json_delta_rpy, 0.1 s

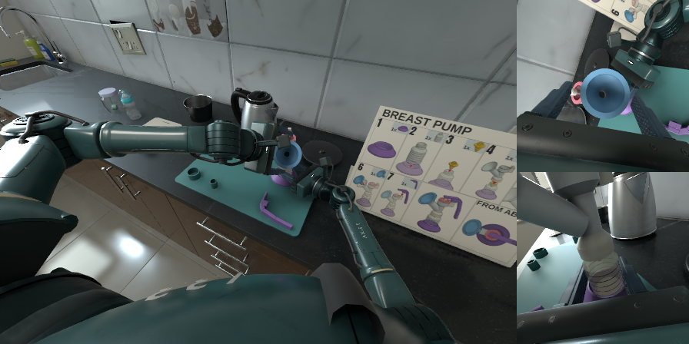R 590 96 54, 48 87 -13, 88 -48 -1, 47. L 513 94 183, 70 -44 -57, -64 -2 -77, 92. Base. Head 19 46. Camera 106 26 527, 66 23 -72, 33 -95 0

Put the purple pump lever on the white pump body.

{"right": {"grip": 0.34}, "left": {"position": {"x": -7.6, "y": 2.7, "z": 2.7}, "rotation": {"roll": -3.3, "pitch": 4.5, "yaw": 2.6}, "grip": 0.79}}
